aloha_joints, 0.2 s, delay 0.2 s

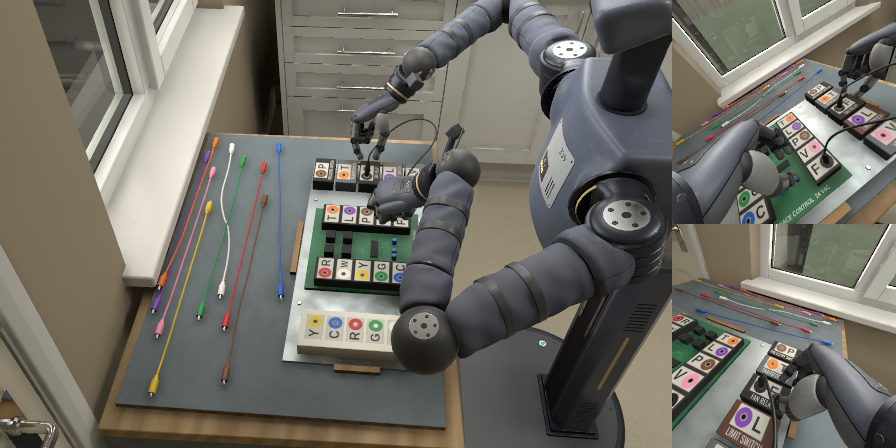R joints 78 81 -89 130 65 -41 65, 453 -218 79, -3 45 -89, 100 6 0, 9, tips 15 30 124, 15 64 126, 7 43 74, -10 40 66, -21 39 59. L joints 76 31 -79 137 47 -89 95, 391 -5 108, -5 -25 -97, -98 19 0, 22, tips 15 -28 125, 24 -66 125, 6 -66 125, -10 -40 66, -21 -40 59. Torso joints 632. Base. Camera 445 889 977, 5 -70 -71, -100 -8 1
[1.334, 0.541, -1.386, 2.386, 0.814, -1.551, 1.659, 0.23, 0.015, -0.028, 0.125, 0.024, -0.066, 0.125, 0.006, -0.066, 0.125, -0.010, -0.040, 0.066, -0.021, -0.040, 0.059, 1.363, 1.408, -1.554, 2.272, 1.129, -0.712, 1.126, 0.09, 0.015, 0.030, 0.124, 0.015, 0.064, 0.126, 0.007, 0.043, 0.074, -0.010, 0.040, 0.066, -0.021, 0.039, 0.059, 0.632, 0.000, 0.000, 0.000]

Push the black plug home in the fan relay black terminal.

[1.334, 0.541, -1.387, 2.387, 0.813, -1.551, 1.659, 0.24, 0.015, -0.028, 0.124, 0.024, -0.065, 0.125, 0.006, -0.066, 0.125, -0.010, -0.040, 0.066, -0.021, -0.040, 0.059, 1.427, 1.390, -1.526, 2.242, 1.272, -0.816, 0.751, 0.09, 0.015, 0.030, 0.124, 0.015, 0.064, 0.126, 0.007, 0.043, 0.074, -0.010, 0.040, 0.066, -0.021, 0.039, 0.059, 0.632, 0.000, 0.000, 0.000]
